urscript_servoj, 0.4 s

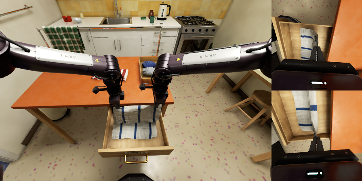R joints 116 23 -127 97 -61 20 70, 503 -118 906, 0 0 -100, 100 3 0, 2. L joints 116 20 -127 97 -60 21 76, 496 104 905, -1 0 -100, 100 3 -1, 2. Torso joints 699. Base. Head 0 46. Camera 138 0 1410, 69 0 -72, 0 -100 0
servoj([2.0177, 0.3958, -2.2174, 1.6893, -1.0614, 0.3502, 1.2243]) # right
rq_move(250) # right
servoj([2.0247, 0.3570, -2.2213, 1.6991, -1.0458, 0.3609, 1.3260]) # left
rq_move(250) # left
set_torso([0.699])
set_base([0.000, 0.000, 0.0000])
set_head([0.0000, 0.8004])

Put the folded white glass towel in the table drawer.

servoj([1.9090, 0.3177, -2.2013, 1.4514, -1.0825, 0.3718, 1.0981]) # right
rq_move(255) # right
servoj([1.9170, 0.2911, -2.2070, 1.4664, -1.0740, 0.3791, 1.1936]) # left
rq_move(255) # left
set_base([0.000, 0.000, -0.0003])
